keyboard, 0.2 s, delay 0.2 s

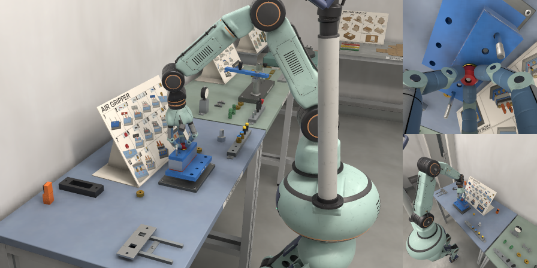R -44 644 1352, 13 98 13, -93 8 35, 16, tips 0 -16 145, 12 7 146, -15 8 146. Base. Camera 768, 1 41 91, 100 -3 0

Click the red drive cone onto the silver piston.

> z15 thumb 0 -7 1 index 7 5 1 middle -4 3 0
